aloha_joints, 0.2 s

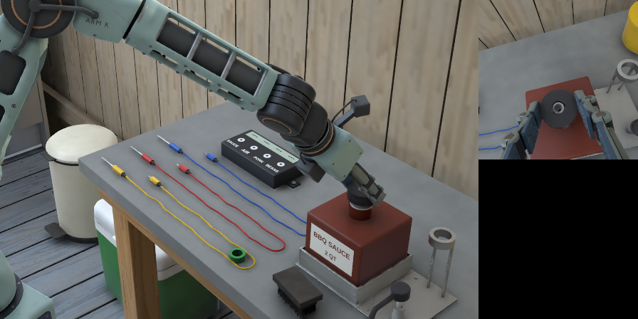R joints 31 23 -21 100 -123 -36 -75, 523 -404 182, 62 -16 -77, -25 -97 0, 50. Torso joints 278. Base. Camera -431 -840 879, 69 50 -53, 58 -81 0
[0.549, 0.404, -0.373, 1.750, -2.155, -0.629, -1.313, 0.36, 0.278, 0.000, 0.000, 0.000]

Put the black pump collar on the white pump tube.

[0.549, 0.405, -0.371, 1.751, -2.151, -0.625, -1.316, 0.29, 0.278, 0.000, 0.000, 0.000]
